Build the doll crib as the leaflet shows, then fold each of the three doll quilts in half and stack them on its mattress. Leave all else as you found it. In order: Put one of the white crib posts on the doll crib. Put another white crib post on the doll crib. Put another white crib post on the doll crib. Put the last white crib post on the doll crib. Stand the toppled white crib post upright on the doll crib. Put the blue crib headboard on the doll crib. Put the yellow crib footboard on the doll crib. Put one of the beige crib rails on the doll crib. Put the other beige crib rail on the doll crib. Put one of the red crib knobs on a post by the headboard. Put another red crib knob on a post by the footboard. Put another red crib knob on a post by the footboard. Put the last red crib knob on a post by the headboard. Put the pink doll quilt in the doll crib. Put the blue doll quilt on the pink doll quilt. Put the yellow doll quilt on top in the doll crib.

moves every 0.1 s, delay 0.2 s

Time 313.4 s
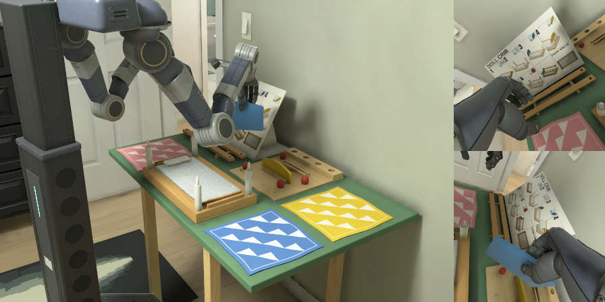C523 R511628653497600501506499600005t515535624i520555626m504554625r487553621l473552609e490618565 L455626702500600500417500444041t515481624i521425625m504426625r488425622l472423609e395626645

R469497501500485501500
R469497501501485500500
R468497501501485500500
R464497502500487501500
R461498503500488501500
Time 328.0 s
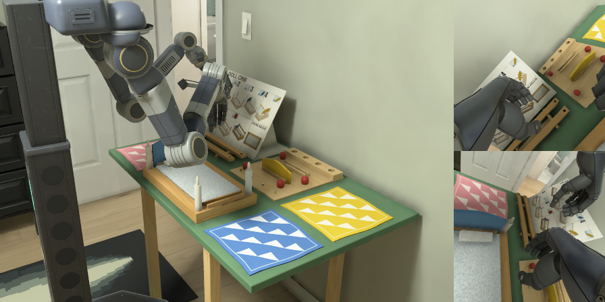C523 R487640637499600500503500600038t515520625i521573625m504573626r487574622l473575609e471624545 L491626679500600500404500470041t515481624i521425625m504426625r488425622l472423609e417626643

R537505501500517499500
R536506501500516500500
R535507501501516500500
R534509502501517499500
R534511502500517499500
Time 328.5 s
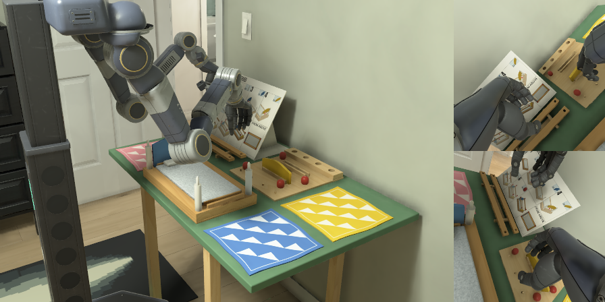C523 R508644638499600499534501594038t515520625i521573625m504573626r487574622l473575609e474622547 L491626679500600500404500470041t515481624i521425625m504426625r488425622l472423609e417626643

R536515503500516499500
R538519504500515499500
R537523505500515499500
R536526506500515499500
R531530506500514499500
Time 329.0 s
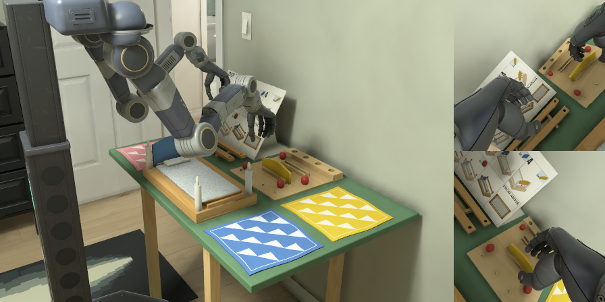C523 R528652640500600500561500579038t515520625i521573625m504573626r487574622l473575609e478619551 L491626679500600500404500470041t515481624i521425625m504426625r488425622l472423609e417626643

R525534504501513499500
R516537502501508499500
R508537501
R503532500
R500524499
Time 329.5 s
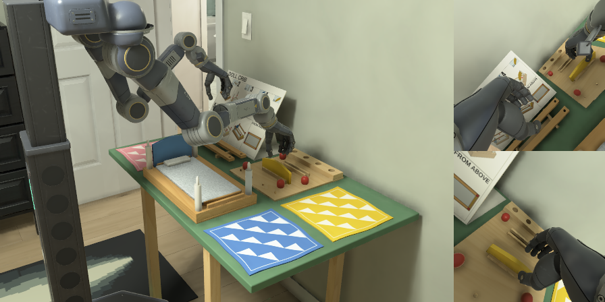C523 R544670642500600500578500562038t515520625i521573625m504573626r487574622l473575609e482614559 L491626679500600500404500470041t515481624i521425625m504426625r488425622l472423609e417626643

R498515499500500500500
R499508499
R499503499
hold
hold
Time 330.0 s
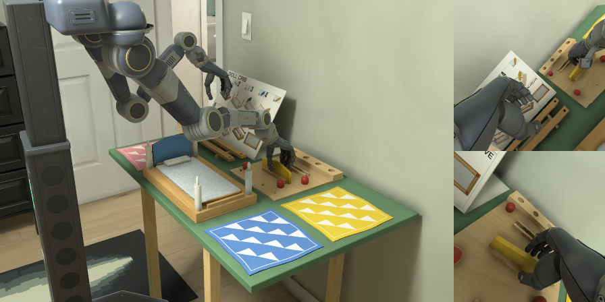C523 R545682643500600500579500562038t515520625i521573625m504573626r487574622l473575609e482612563 L491626679500600500404500470041t515481624i521425625m504426625r488425622l472423609e417626643

hold
Rt500506500i500495500m500495500r500495500l500496500
hold
Rt500506500i500495500m500494500r500495500l500496500
Rt500505500i500495500m500494500r500495500l500496500
Rt500505500i500495500m500494500r500495500l500495500
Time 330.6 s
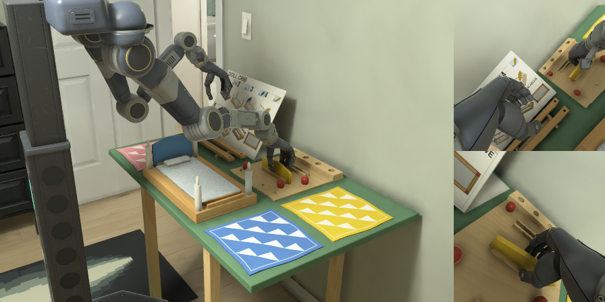C523 R545682643500600500579500562029t515525625i521569625m504569626r487570622l473572609e481612563 L491626679500600500404500470041t515481624i521425625m504426625r488425622l472423609e417626643

Rt500505500i500495500m500494500r500495500l500495500
Rt500505500i500494500m500494500r500495500l500495500
Rt500505500i500494500m500494500r500495500l500494500
Rt500505500i500494500m500494500r500495500l500494500
Rt500501500i500494500m500494500r500495500l500494500
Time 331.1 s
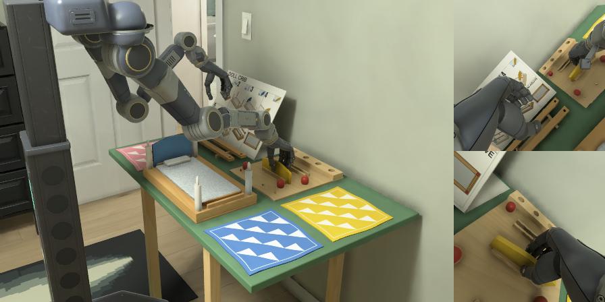C523 R545682643500600500579500562012t515533625i521561626m504559626r487562622l473565610e481612563 L491626679500600500404500470041t515481624i521425625m504426625r488425622l472423609e417626643

Rm500494500r500495500l500494500
Rt501508497i499497498m500499498r500492500l500493500
Rt501517495i499496498m500499498r500494500
Rt502522492i499493496m500498497
Rt502519493m500496498r501496498
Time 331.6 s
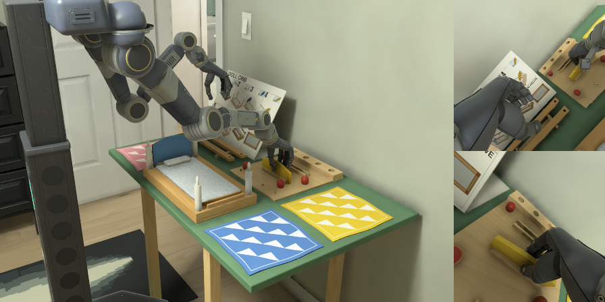C523 R545682643500600500579500562006t515534625i521556626m504555626r487553622l472554610e481612563 L491626679500600500404500470041t515481624i521425625m504426625r488425622l472423609e417626643

Ri500491497m500495498r501495498
hold
hold
Rt501518494
hold
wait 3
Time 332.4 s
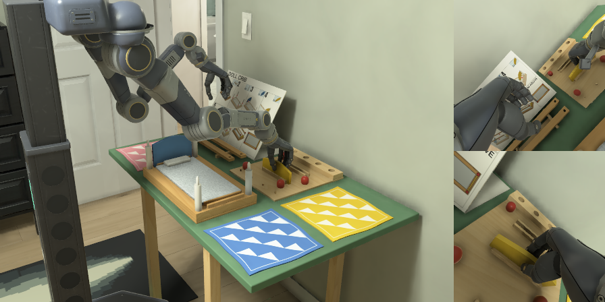C523 R545682643500600500578500562005t515535625i522556626m504555625r487553622l473553610e481612563 L491626679500600500404500470041t515481624i521425625m504426625r488425622l472423609e417626643

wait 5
R499497499
R499496499
R500494499
R500492499
R499490499m500496498r501494497
R499488499
R499486499500499500500
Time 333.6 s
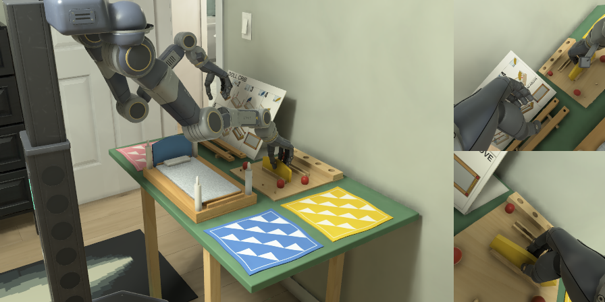C523 R545680643500600500578500562005t515535625i522556626m504555625r487553622l473553610e482613562 L491626679500600500404500470041t515481624i521425625m504426625r488425622l472423609e417626643

R499483499r501497498e505499495
R498476498500499500500e505499494
R498469498500498500500
R496466497500497500500
R496465495t499518494r500498499
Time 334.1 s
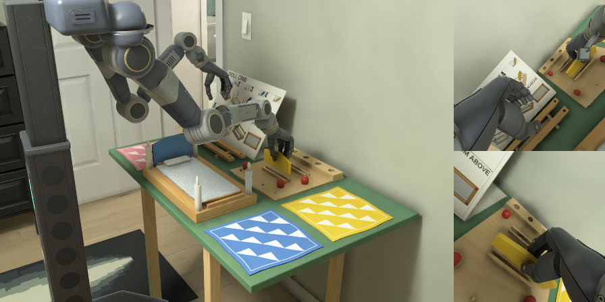C523 R545671643500600500578500563005t516536625i522557626m504554625r488551621l473553610e483613559 L491626679500600500404500470041t515481624i521425625m504426625r488425622l472423609e417626643

R493465492500498500500
R490467489500496500500
R489475488500492501500
R489482488500489501500
R489486489500486500500
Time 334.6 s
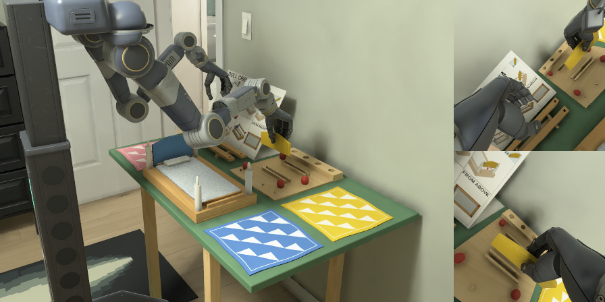C523 R542652639501600500574499567005t516536625i522557626m504555625r487552621l473553610e483615555 L491626679500600500404500470041t515481624i521425625m504426625r488425622l472423609e417626643

R489489488500485500500
R489491487500485500500
R487492486500485500500
R486493484500485501500
R486494483500485501500
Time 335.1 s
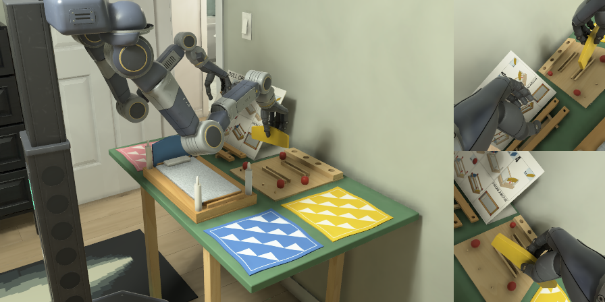C523 R536645633501600500554499584005t516536625i522557626m504555625r487552621l473553610e482617548 L491626679500600500404500470041t515481624i521425625m504426625r488425622l472423609e417626643

R485495483500485500500t499517494i499490496
R484496483500485500500
R484496482500485500500
R485496482499486500500
R485496482499486501500
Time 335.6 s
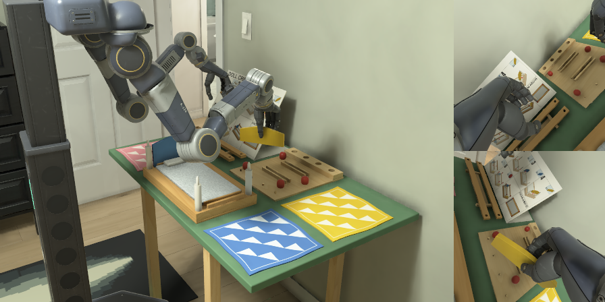C523 R528642624501600501528499596005t515536625i522557626m504555625r487552621l473553610e479620542 L491626679500600500404500470041t515481624i521425625m504426625r488425622l472423609e417626643

R484497482500485501500e500501489
R485497482500485500500
R485497481500485500500
R483498479500485501500
R482498477499485501500
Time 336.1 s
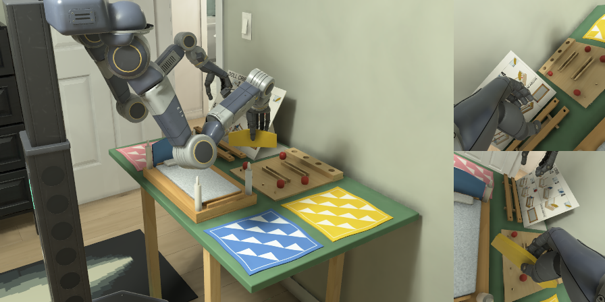C523 R520641614501600500500500600005t515536625i522557626m504555625r487552621l473553610e477622536 L491626679500600500404500470041t515481624i521425625m504426625r488425622l472423609e417626643

R482498476499485500500t498517493m501497499
R481499476500485500500
R481499476500485500500
R482500476500486500500
R482500476499486501500
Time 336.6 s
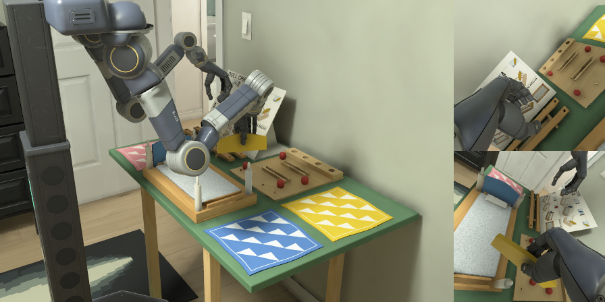C523 R510640602501600500471500596005t515536624i522557626m504555625r487552621l473553610e472624531 L491626679500600500404500470041t515481624i521425625m504426625r488425622l472423609e417626643

R482500476499485501500
R482501476500485500500
R483502478500486500500e493502491
R487506483499490500500e496500489
R492511489499494500500e496500490
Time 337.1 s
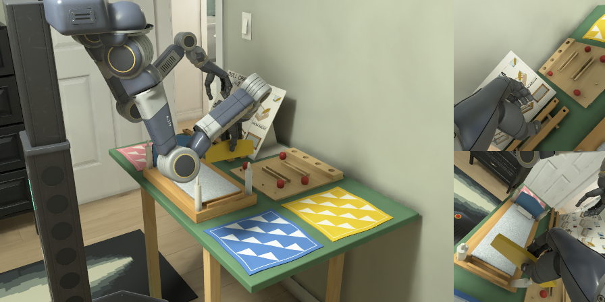C523 R500640588501600501445500584005t515536624i522556625m505555625r487552621l473553610e466627527 L491626679500600500404500470041t515481624i521425625m504426625r488425622l472423609e417626643

R496510495e498500493
R498506499e500499495
R499503500
hold
hold
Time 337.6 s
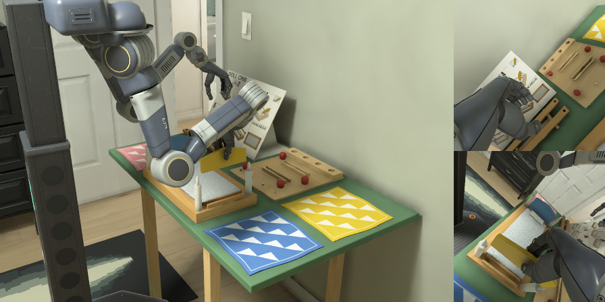C523 R497645583501600500436500577005t515536624i522556625m505555625r487552621l473553610e464627523 L491626679500600500404500470041t515481624i521425625m504426625r488425622l472423609e417626643

hold
R499500500
R500503500500499501500
R500505500
R499505500
R499505500499499500500
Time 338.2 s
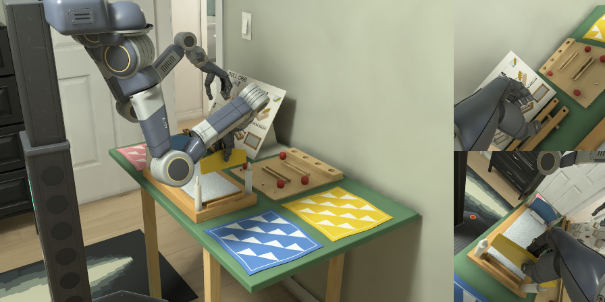C523 R497646583500600500436500577005t515536624i522556625m505555625r487552621l473553610e464627523 L491626679500600500404500470041t515481624i521425625m504426625r488425622l472423609e417626643

R499505500499499501500
R499504500
R499504500
R499505500499499500500
R499505499
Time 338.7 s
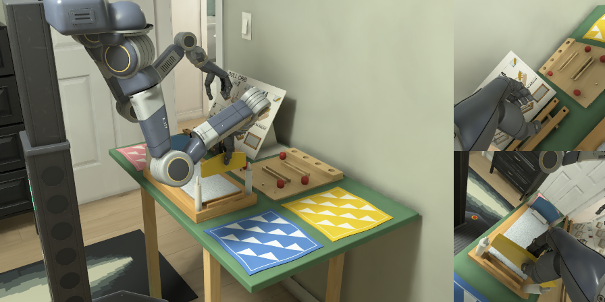C523 R497649584499600499435500576005t515536624i522556625m505555625r487552621l473553610e464627523 L491626679500600500404500470041t515481624i521425625m504426625r488425622l472423609e417626643

R499505499500500500500
R499505500
R499505500
R499505500
R499505499
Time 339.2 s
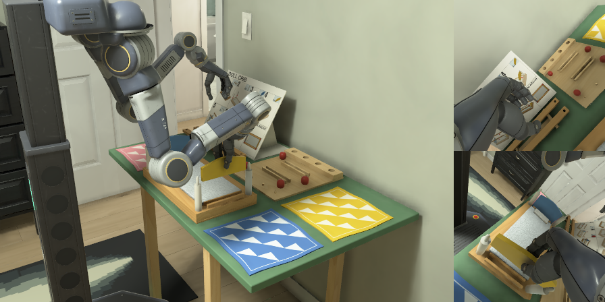C523 R497652584498600498435500576005t515536624i522556625m505555625r487552621l473553610e463628523 L491626679500600500404500470041t515481624i521425625m504426625r488425622l472423609e417626643

R499505499
R499504499
R499504500
R499505500
R499505500
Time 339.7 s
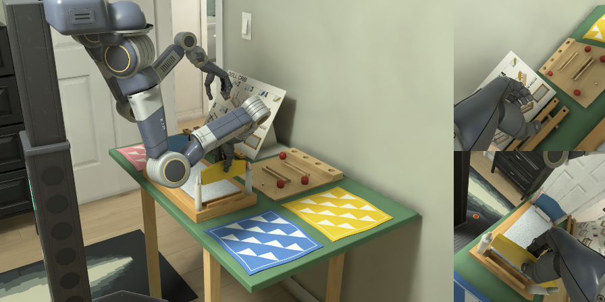C523 R497655584498600498435500576005t515536624i522556625m505555625r487552621l473553610e461628523 L491626679500600500404500470041t515481624i521425625m504426625r488425622l472423609e417626643

R500505499
R499505499
R499505500
R499505500
R499504500
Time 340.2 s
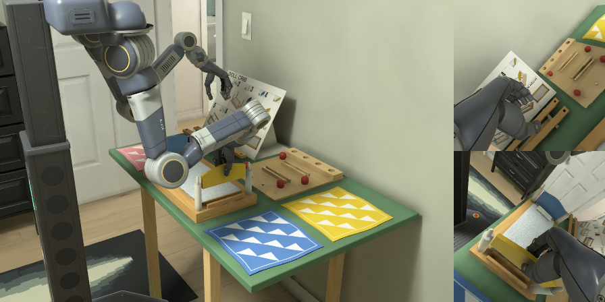C523 R497659584498600498435500576005t515536624i522556625m505555625r487552621l473553610e460628523 L491626679500600500404500470041t515481624i521425625m504426625r488425622l472423609e417626643

R499504499
R499505499
R499505500
R499505500
R499505500
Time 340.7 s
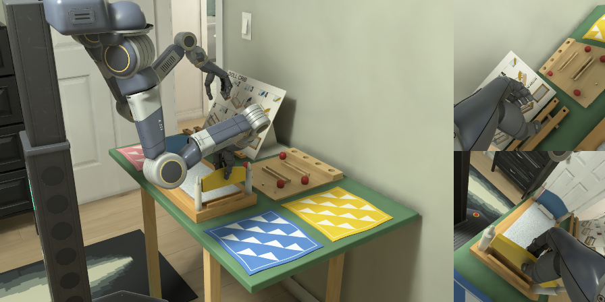C523 R497662584498600498435500576005t515536624i522556625m505555625r487552621l473553610e459629524 L491626679500600500404500470041t515481624i521425625m504426625r488425622l472423609e417626643

R499505499
R499505499
R499505500
R499504500
R499504499
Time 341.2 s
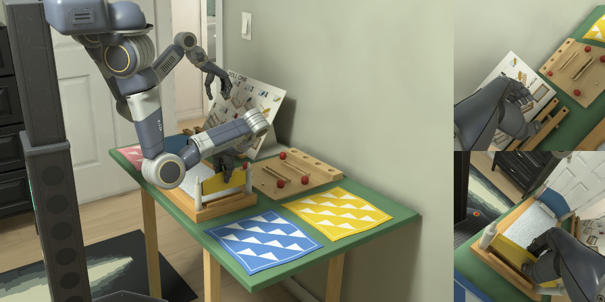C523 R497665584498600498435500576005t515536624i522556625m505555625r487552621l473553610e458629524 L491626679500600500404500470041t515481624i521425625m504426625r488425622l472423609e417626643

R499505499
R499505500
R499505500
R499505500t499517495i499489496
R499505499
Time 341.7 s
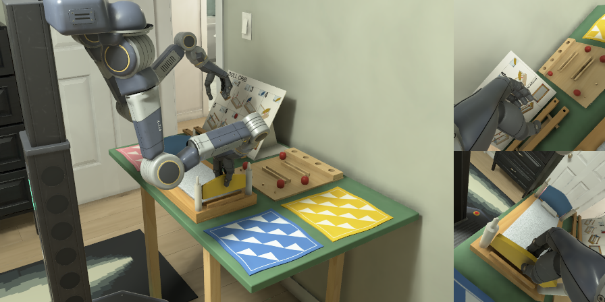C523 R497668584498600498435500576005t515536624i522556625m505555625r487552621l473553610e457629524 L491626679500600500404500470041t515481624i521425625m504426625r488425622l472423609e417626643

R499504499
R499504499
hold
R499500500
hold
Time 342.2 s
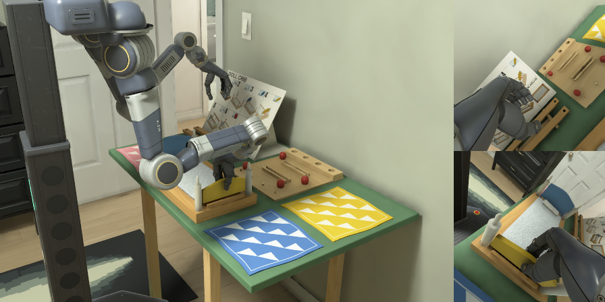C523 R497671583498600498435500576005t515535625i522556626m505555626r487552621l473553610e456629524 L491626679500600500404500470041t515481624i521425625m504426625r488425622l472423609e417626643

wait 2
R499501500499501499500
R499503500498501498500
R499503500
R499502500
R499503500
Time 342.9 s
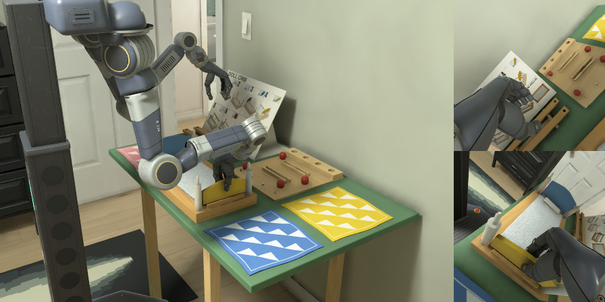C523 R497672584500600496435503576005t515535625i522556626m505555626r487552621l473553610e456630524 L491626679500600500404500470041t515481624i521425625m504426625r488425622l472423609e417626643

R499503500
R499503499
R499503499
R499502500
R499502500
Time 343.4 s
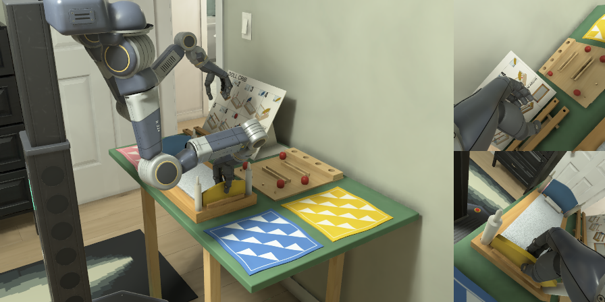C523 R497674584500600496435503576005t515535625i522556626m505555626r487552621l473553610e455630525 L491626679500600500404500470041t515481624i521425625m504426625r488425622l472423609e417626643

R499503499
R499503499
R500503500
R499503500
R499499500
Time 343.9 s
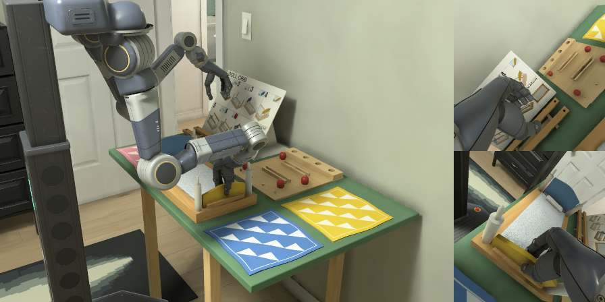C523 R497676584500600496435503576005t515535625i522556626m505555625r487552621l473553610e455630525 L491626679500600500404500470041t515481624i521425625m504426625r488425622l472423609e417626643

hold
hold
hold
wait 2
Rt499517494i498490496
Rt499508497i499495498m500499499r500499499
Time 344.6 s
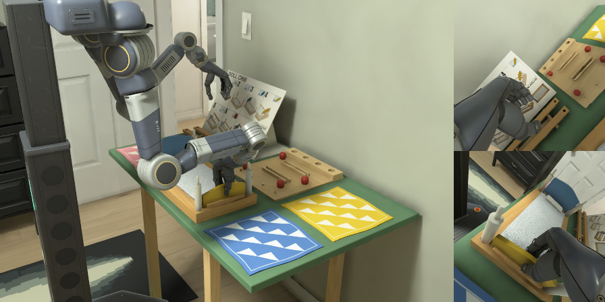C523 R497675584500600496435503576005t515535625i521556625m505555626r487552621l473553610e455630525 L491626679500600500404500470041t515481624i521425625m504426625r488425622l472423609e417626643

Rt500499500i501500500m500501500r500501500
Rt500498500i501502500m500502500r500502500l500502500
Rt500498500i501503500m500503500r500503500l500504500
Rt500497500i500504500m500504500r500504500l500505500
Rt500493500i500508500m500509500r500512500l500512500
Rt500487499i499514500m500515500r500517500l499516500
Rt500490499l500515500
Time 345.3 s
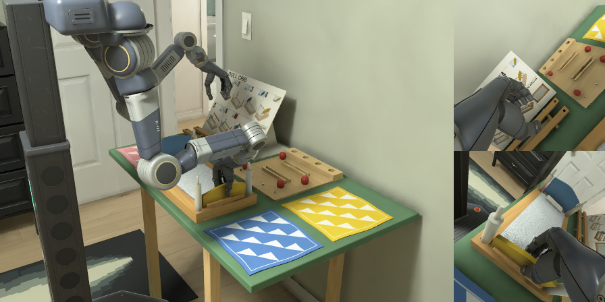C523 R497675584500600496435503576014t515531625i522560626m504559625r487557621l473557610e455630525 L491626679500600500404500470041t515481624i521425625m504426625r488425622l472423609e417626643

Rr500508500l500510500
hold
hold
hold
hold
hold
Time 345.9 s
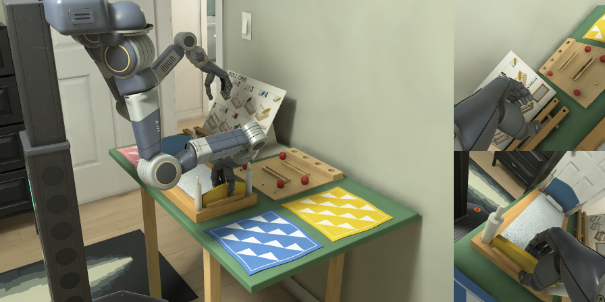C523 R497675584500600496435503576038t515520624i521573626m504573625r487573621l472576610e455630525 L491626679500600500404500470041t515481624i521425625m504426625r488425622l472423609e417626643

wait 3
R499496499t500496500i500504500m500504500r500504500l500504499 L498503504500499500500t500495500i500505500m500505500r500505500l500504500
R499492499 L498507509t501489498i500505499m500502499
R499487500501501500500l500503500 L497511515500498500500t500497500i500502500m500502500r500503500l500502500
R500482500 L497514520500497500500t500492498i500505499m500502499r500501500l500501500
R500478499502501500500 L496518524500496500500t501481495i500511498m500506499l500501500
R500476499502502500500 L496520528500495499500t500499500i500501500m500500501
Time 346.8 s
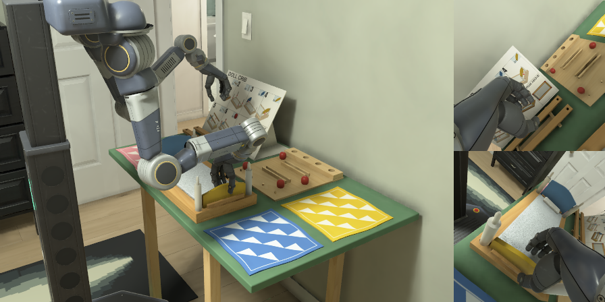C523 R497671584500600497436502577046t515516624i521577626m504577625r487577621l472580609e455630525 L491630684500600500405500468031t516474624i521430625m504428625r488429622l472427609e416626643

R502476497501502500500 L496521529501495499500t499509502i500496501m500499501
R504476495501502500500 L495522530501495500500
R506477494501504500500 L496522530500496500500
R508478493500506500500 L496521529500496500500
R510479492500506500500 L496521529501495500500
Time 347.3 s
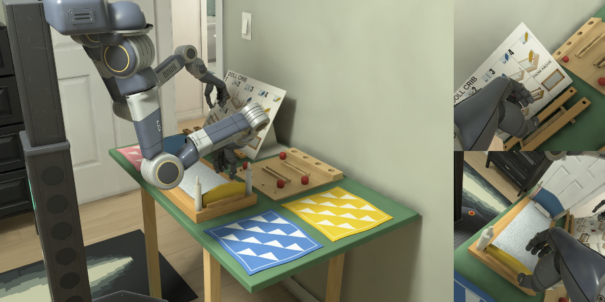C523 R498658582500600500439500579046t515516624i521577626m504577625r487577621l472580609e457629524 L489642700500600500408500460030t515475624i521431625m504430625r488430622l472427609e414626645

R513480491500506500500 L497523528501495500500
R514482489500506500500 L498525525501496500500
R515484488500507500500 L500527522501496499500
R517487488500509500500 L501531518500496499500
R518489487500510500500 L502532514500497500500
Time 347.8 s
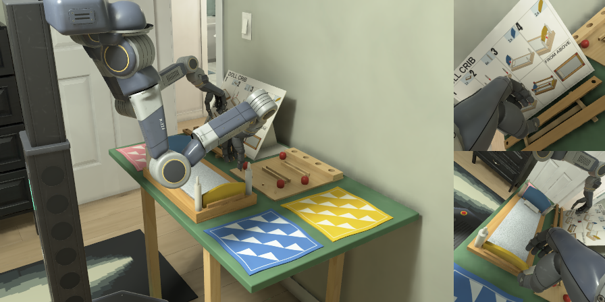C523 R505647578500600500449500586046t515516624i521577626m504577625r487577621l472580609e462627522 L488656716500600500412500453031t514476624i521431625m504430625r488430622l472427609e415625649

R518492487500510500500 L502532509
R517494488500509500500 L501530504
R513495490500507500500 L500525501
R510496492500506500500 L499519500
R506498495500504500500 L499512499
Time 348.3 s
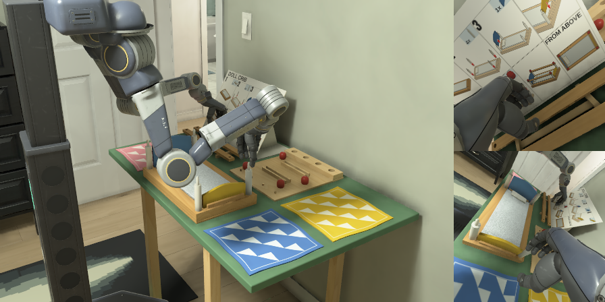C523 R515642571500600500465500594046t515516624i521577626m504577625r487577621l472580609e466626520 L489674722500600499414499450031t514476624i521431625m504430625r488430622l472427609e417624651

R503499497 L499507499
R501499498500501499500
R500499499
R499499500500500500500
hold
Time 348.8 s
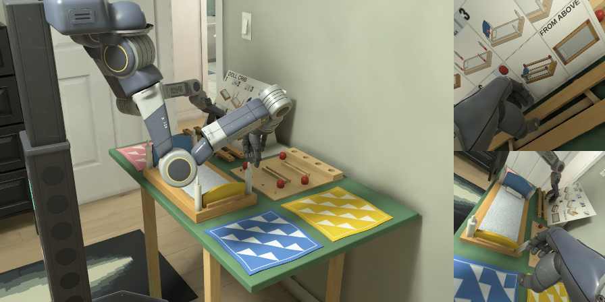C523 R518642569500600500470500596046t515516624i521577626m504577625r487577621l472580609e468625519 L489679722500600500414500449031t514476624i521431625m504430625r488430622l472427609e416624651

hold
L499501500
L499503500
L500504500
L500504500
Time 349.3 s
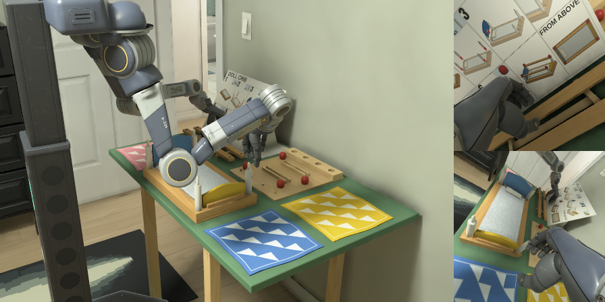C523 R518641569500600500470500595046t515516624i521577626m504577625r487577621l472580609e468625519 L489679722500600500414500449031t514476624i521431625m504430625r488430622l472427609e416624651

L499503499
L499503500
L500504500
L500504500
L499503499
